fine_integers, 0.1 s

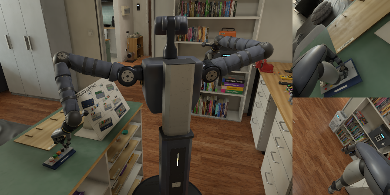R 460 -401 290, 0 0 -100, 100 0 0, 96, tips 15 -12 123, 21 106 124, 4 106 125, -13 107 122, -28 104 102. L -49 573 54, 3 3 -100, -53 -85 -4, 4, tips 16 -33 124, 16 -59 126, 7 -45 63, -10 -43 55, -22 -42 50. Base. Camera -983 264 714, 90 -12 -41, -14 -99 -2
46050,-40074,28962,-22210,-22213,1,9600,1493,-1203,12306,2112,10565,12424,394,10633,12532,-1255,10668,12163,-2816,10435,10223,-4885,57318,5446,-29823,8559,-348,408,1584,-3283,12407,1566,-5866,12572,672,-4515,6277,-973,-4327,5548,-2203,-4170,5049,0,0,0

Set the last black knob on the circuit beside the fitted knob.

46041,-40068,28969,-22210,-22212,-1,9600,1492,-1200,12307,2112,10562,12425,393,10631,12533,-1256,10666,12164,-2816,10434,10224,-4882,57318,5223,-29826,8551,-342,0,1706,-4272,12111,1723,-4824,12243,668,-4520,6272,-983,-4349,5541,-2169,-4173,5042,24,-2,1
